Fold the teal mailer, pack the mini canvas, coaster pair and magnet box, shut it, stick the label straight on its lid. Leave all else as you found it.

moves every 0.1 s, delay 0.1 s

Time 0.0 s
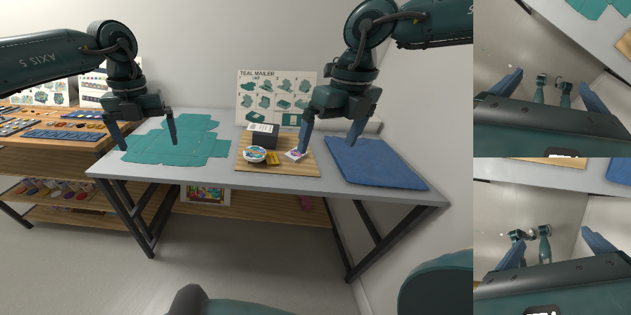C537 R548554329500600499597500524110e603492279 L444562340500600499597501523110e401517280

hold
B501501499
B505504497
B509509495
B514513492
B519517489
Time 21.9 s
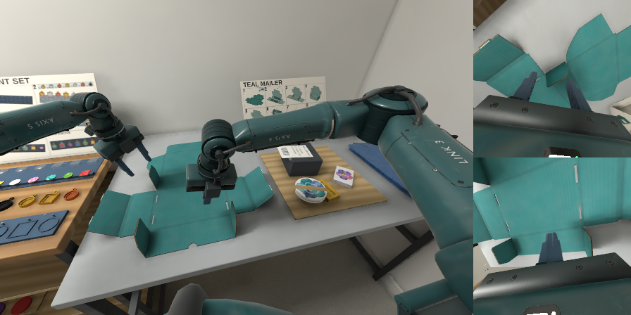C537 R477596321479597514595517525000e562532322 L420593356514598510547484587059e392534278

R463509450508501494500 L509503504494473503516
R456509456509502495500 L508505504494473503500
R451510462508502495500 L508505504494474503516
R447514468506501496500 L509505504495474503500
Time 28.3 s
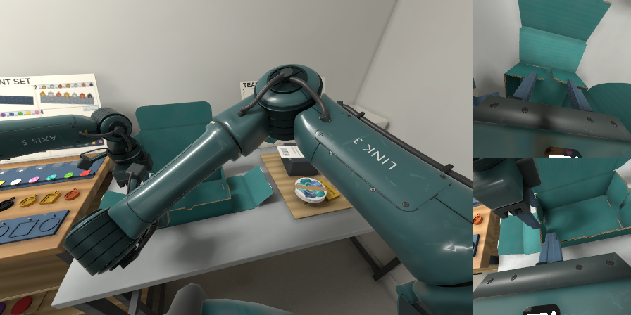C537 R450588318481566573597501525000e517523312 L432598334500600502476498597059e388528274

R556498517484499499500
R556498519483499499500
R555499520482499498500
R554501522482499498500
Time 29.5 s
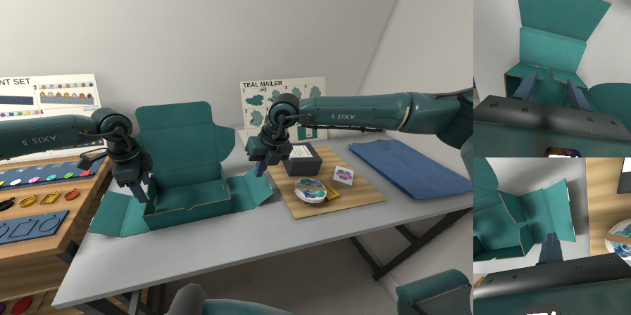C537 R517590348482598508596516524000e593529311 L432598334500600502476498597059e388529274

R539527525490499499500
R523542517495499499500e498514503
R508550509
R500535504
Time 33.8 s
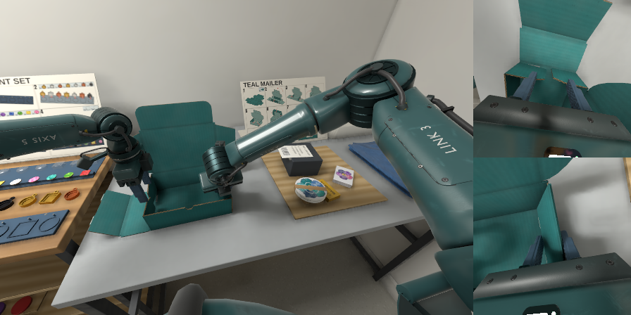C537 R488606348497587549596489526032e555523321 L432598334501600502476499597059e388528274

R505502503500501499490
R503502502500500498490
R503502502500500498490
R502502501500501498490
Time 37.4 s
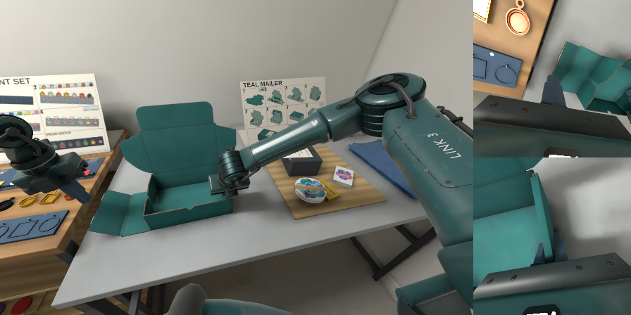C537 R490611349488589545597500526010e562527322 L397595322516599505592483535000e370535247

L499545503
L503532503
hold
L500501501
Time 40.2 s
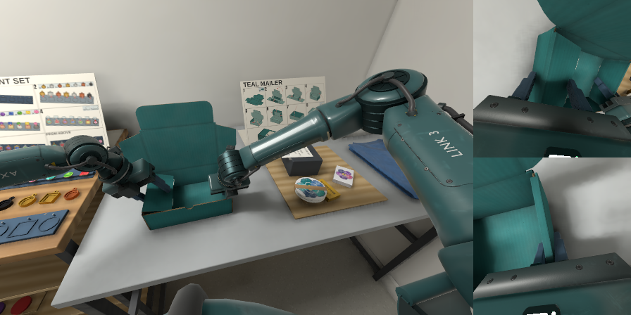C537 R490611349488589545597500526010e561526322 L440602335526592530591467524061e378535262

L496513502511496532500
L495515502507499526490
L491515500502499518487
L490512499499500512481
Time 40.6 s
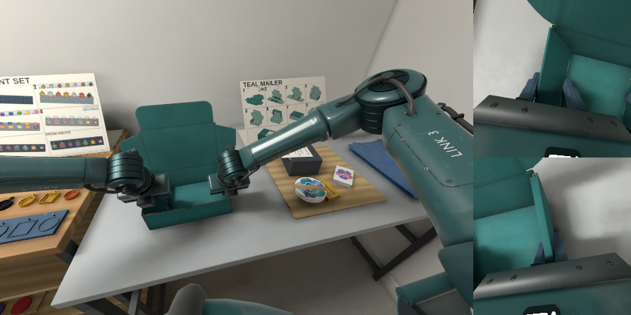C537 R490611349488589545597500526010e561526322 L437607335484588544597505525044e387529273

L489509498498500506500
L488505497499500502471
L490505498
hold
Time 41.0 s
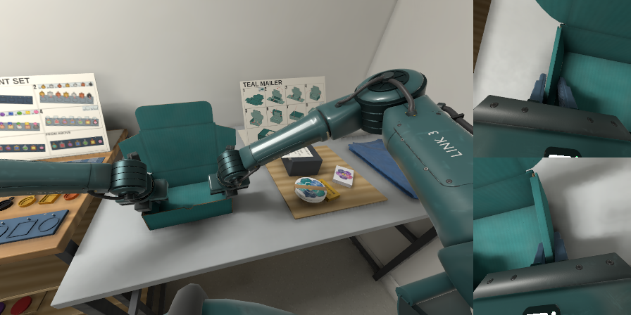C537 R490611349488589545597500526010e561526322 L434609334479587544596511525021e388529273

hold
L498504500499499501500
L499507501500499496500
L500510501501499492500
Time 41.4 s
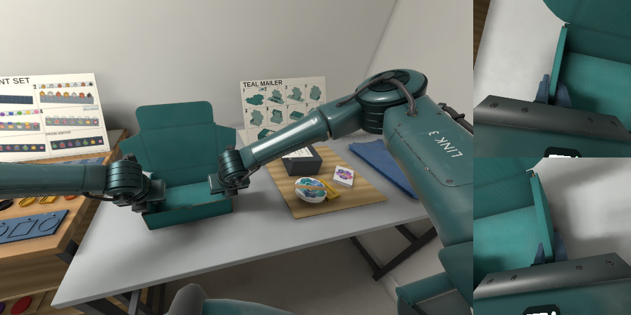C537 R490611349488589544597500526010e561526322 L433609334482588544597507525012e386529272

L498513501501499494500
L496517500
L494520499
L493521499
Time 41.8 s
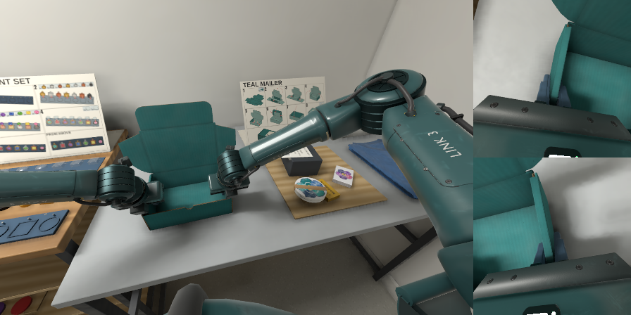C537 R489611349488589545597500526010e561526322 L433611334488587547597499526010e383532269

L491523498
L490524498
L490524498
hold
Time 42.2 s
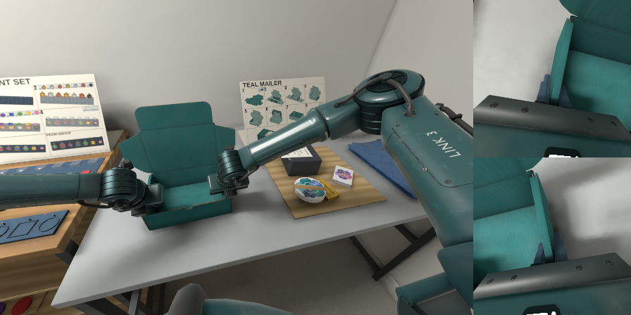C537 R489611349488589545597500526010e560526322 L433613334488588546597500525010e383533270

hold
R500504503501500501516 L494512500500500500516
R499500502 L498504501
R499499502 L499502502501500500500
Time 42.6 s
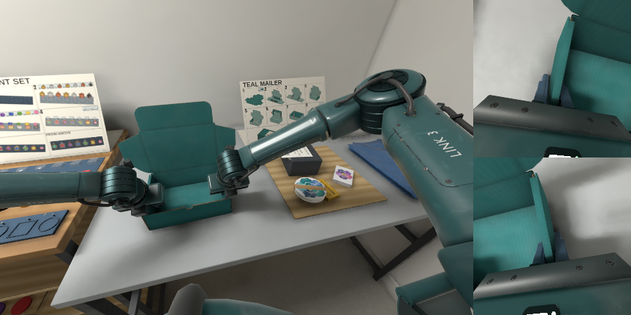C537 R489611349488589544597500526016e561526322 L433613333488589544597500526020e384533270

R499496502 L499498502
R500476503501500500500 L499479502
R501454502 L499456501
R509445500500501500500 L497446499501499499500e495471486
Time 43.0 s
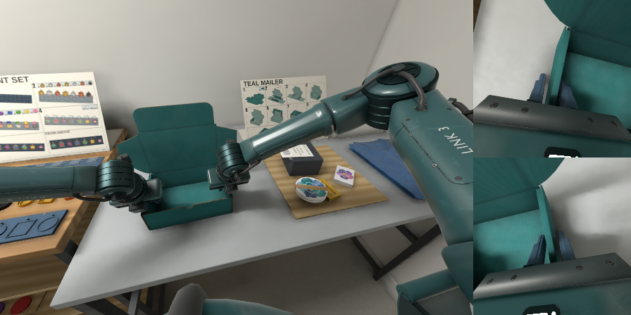C537 R490604349488588545597500526026e563523320 L433607333488589545597500526026e384531268

R520450499499502501511 L494450498499497498500
R536469501495506502500 L490464498497492494500
R551487504492510503519 L487476497496488491500
R558498508490513503500 L483483496495486489500
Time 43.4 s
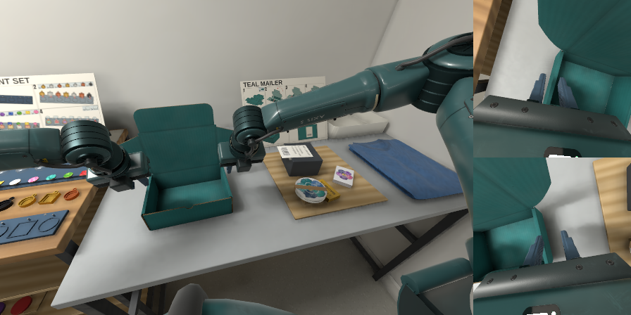C537 R501586349488590542598504520040e575514315 L430588333490590542594495534026e381522262

R559501511490513502510 L480486495494485489500
R559501511491513502500e540508479 L478489495494485489500
R559501511491513501510 L478491495495485489500
R558501511491513501500 L478492494495485489500
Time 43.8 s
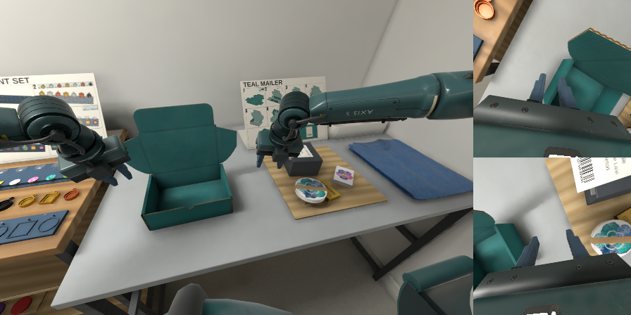C537 R526586353491595531600509500058e595518306 L421582331497594533582484554026e376522255

R559501511491514501510 L477492494495485489500
R560501511491514500500 L477491494495485489500
R559501511491513500509e518507484 L477491494495485489500
R559501511491513499500e513504487 L477491495494484489500
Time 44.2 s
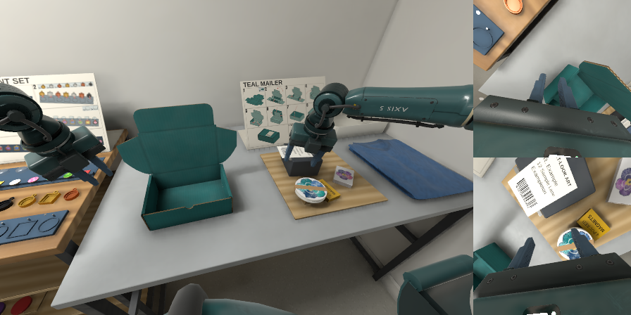C537 R551586358494598519597509479077e608523298 L412578328506596527564476573026e373524248

R559500511492514499507 L479492495495486490500
R559501511492514499500 L487495497497492494500
R558503510492514498500e505512498
R554513510493512498500e502512501
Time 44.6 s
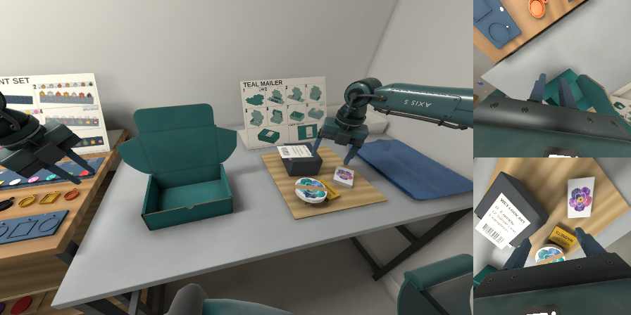C537 R576587363497600507591505459088e613526293 L405575326513597522549474583026e370525243

R550525508494510498500e499509504
R538539506e499513505
R524545505e498513506
R513533502500500499500e499511503 L500500500500499500500
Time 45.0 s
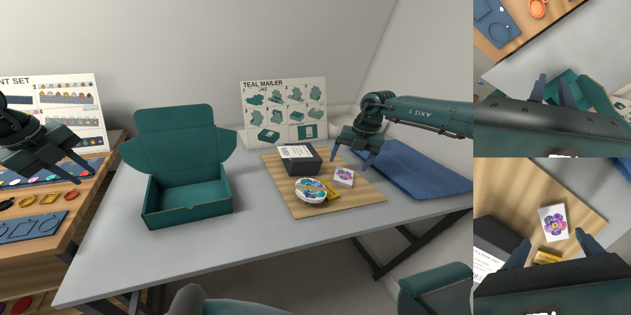C537 R595599366499600500586501449088e613531294 L405576326513597522549474583026e371525244

R503512501e499504502
hold
hold
R500500500
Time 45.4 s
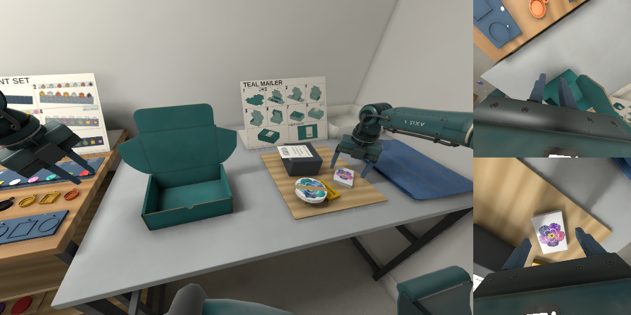C537 R597604367500600500586500449088e613533295 L405575326513597522548474584026e371525244

hold
R501499499
L500500499
hold
hold
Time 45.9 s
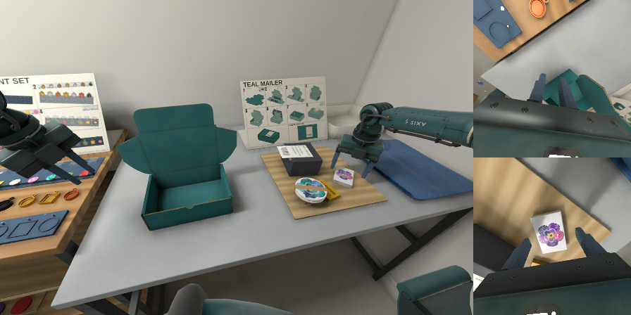C537 R597604366500600500586500449088e613533295 L405575326513597522548474584026e370525243

hold
R497503500500500500490
R495506499500500500486
R496509499
R499511500500500500491
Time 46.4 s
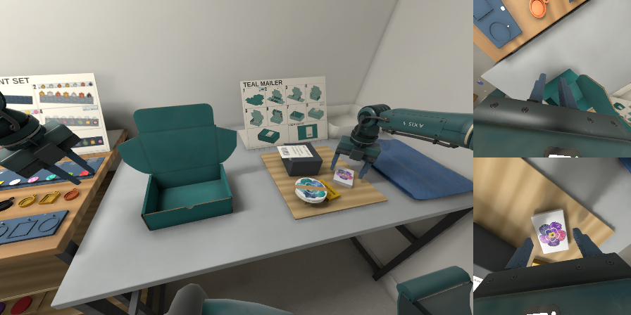C537 R596606366500600500586500449075e613533295 L405575326513597522548474584026e370525243

R501513500
R501512500
R500507500
hold
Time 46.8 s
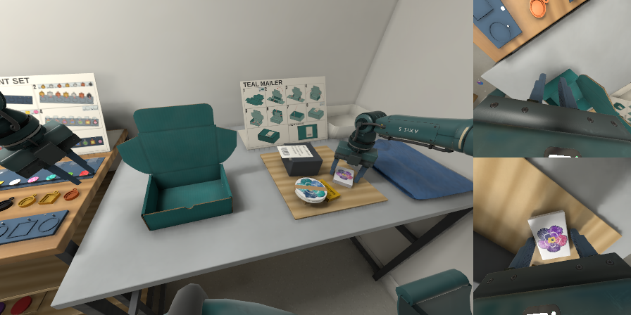C537 R596611366500600500586500449070e612535296 L405575326513597522548474584026e370525243

hold
R500500500500500500475
hold
hold
hold
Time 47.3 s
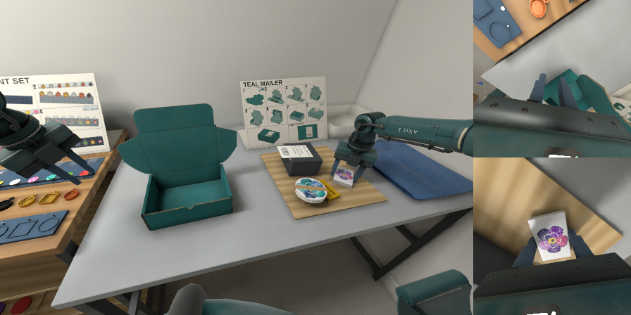C537 R596611366500600500586500449060e612535296 L405575326513597522548474584026e370525243

R500499500
R500492500
R500484500
R500479500
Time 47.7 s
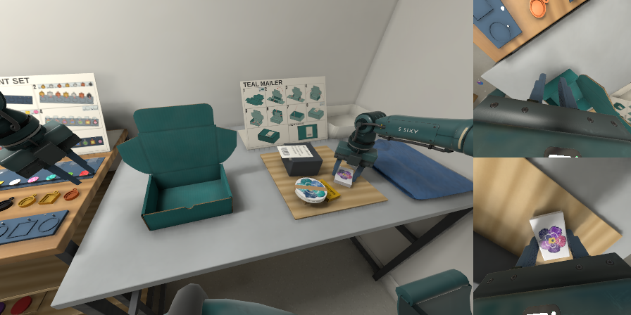C537 R596610366500600500586500449053e612535296 L405575326513597522548474584026e370525243

R500480500
R500488500
hold
hold
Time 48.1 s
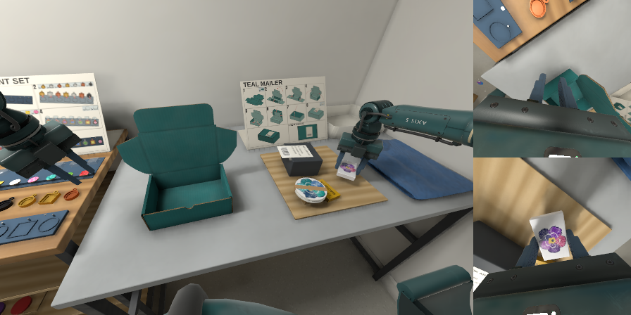C537 R596602366500600500586500449053e613533295 L405575326513597522548474584026e370525243

R496477500500501500500
R490455498500502500500
R472458494500505500500e498484499
R455477490500509500500e494485504 L500500500
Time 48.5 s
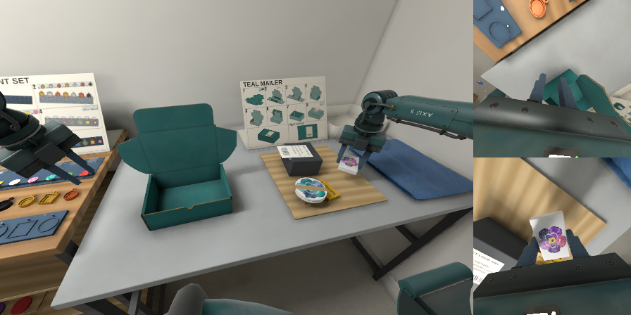C537 R594593366500600500585501448053e614531294 L405575326513597522548474584026e370525243

R445490489500512500500
R442496488500513501500
R442499487500513501500
R441500487500513501500
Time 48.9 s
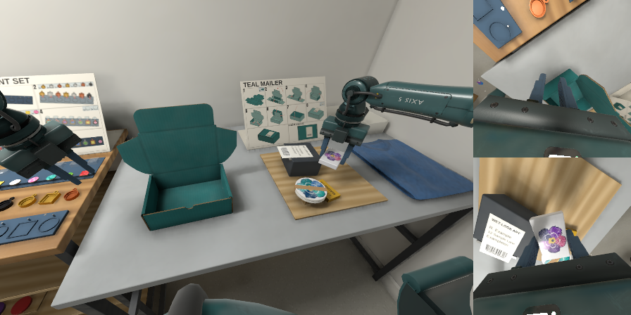C537 R573586361500600500576500435053e610526296 L405576326513597522548474584026e370525243

R442500488500512501500e478490518
R442499488500512501500e475488518
R442499487500513501500e472489519
R441500487500513501500e469490519
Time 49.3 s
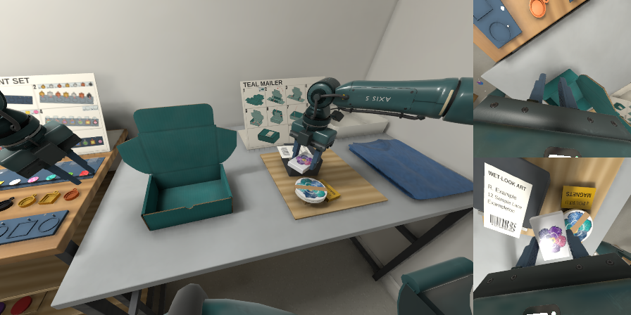C537 R548586355500600500563500422053e601521304 L405575326513597522548474584026e370525243

R443500487500513501500e465490519
R442500487500513501500
R442500488500512501500
R443502488500512501500
